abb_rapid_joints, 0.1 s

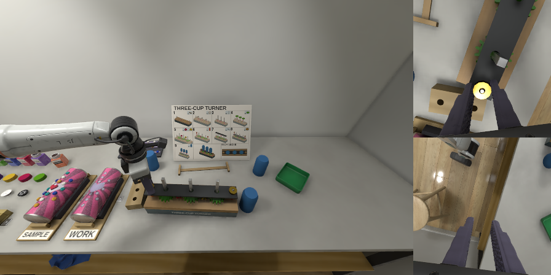R joints 133 84 -95 129 -61 116 -55, 270 -351 329, 0 0 -100, 96 28 0, 30. L joints 93 60 -103 115 -93 80 1, 410 272 109, 0 0 -100, -80 -60 0, 29. Torso joints 392. Base. Head 10 38. Camera 155 14 573, 78 13 -61, 17 -99 0
T_ROB_R: MoveAbsJ [132.5,83.9,-94.8,128.8,-61.0,115.6,-54.9], vmax, fine, tool0;
T_ROB_R: g_MoveTo 30.2;
T_ROB_L: MoveAbsJ [93.1,60.3,-102.9,114.5,-92.9,80.0,1.1], vmax, fine, tool0;
T_ROB_L: g_MoveTo 28.9;
Set_torso [391.5];
Set_base [0.0,0.0,0.0];
Set_head [9.6,37.9];

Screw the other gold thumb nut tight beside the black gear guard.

T_ROB_R: MoveAbsJ [132.4,84.0,-94.9,129.0,-61.2,115.4,-54.9], vmax, fine, tool0;
T_ROB_L: MoveAbsJ [93.1,60.4,-103.2,114.4,-92.9,79.7,-26.6], vmax, fine, tool0;
T_ROB_L: g_MoveTo 0.3;
Set_torso [392.8];
Set_head [9.4,38.0];
